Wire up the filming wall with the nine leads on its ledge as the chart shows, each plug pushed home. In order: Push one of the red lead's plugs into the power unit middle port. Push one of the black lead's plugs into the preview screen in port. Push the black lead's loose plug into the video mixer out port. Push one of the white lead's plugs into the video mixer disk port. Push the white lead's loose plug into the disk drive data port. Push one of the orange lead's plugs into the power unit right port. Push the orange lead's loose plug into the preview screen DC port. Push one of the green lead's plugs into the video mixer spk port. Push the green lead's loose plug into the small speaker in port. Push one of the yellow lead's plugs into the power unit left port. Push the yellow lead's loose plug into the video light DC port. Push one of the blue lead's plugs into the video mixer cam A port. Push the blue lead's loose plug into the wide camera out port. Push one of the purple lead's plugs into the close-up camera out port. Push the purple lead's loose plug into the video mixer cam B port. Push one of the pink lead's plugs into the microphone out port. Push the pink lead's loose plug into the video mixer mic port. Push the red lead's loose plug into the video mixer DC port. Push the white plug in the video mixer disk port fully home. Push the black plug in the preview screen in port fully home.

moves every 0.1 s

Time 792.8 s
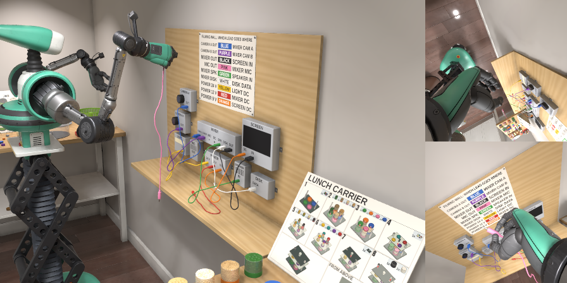C516 R454537647502545589600500497000t518536606i519556608m507545562r490543556l478542551e397593611 L364581808578520441505404473020t515471624i521436625m504435625r488435622l472433609e249578814

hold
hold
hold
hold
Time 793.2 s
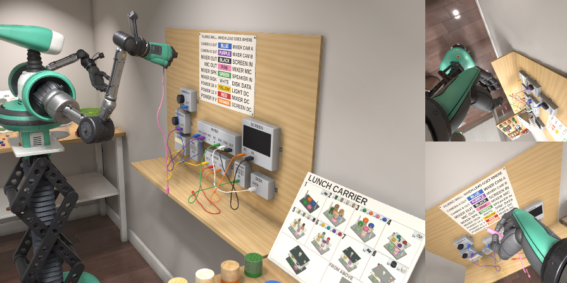C516 R454537647502545589600500497000t518536606i519556608m507545562r490543556l478542551e397593611 L364581808578520441505404473020t515471624i521436625m504435625r488435622l472433609e249578814

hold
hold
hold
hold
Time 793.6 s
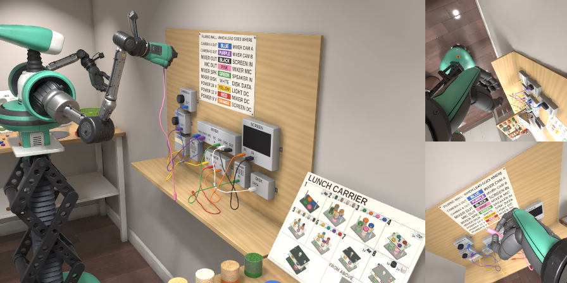C516 R454537647502545589600500497000t518536606i519556608m507545562r490543556l478542551e397593611 L364581808578520441505404473020t515471624i521436625m504435625r488435622l472433609e249578814

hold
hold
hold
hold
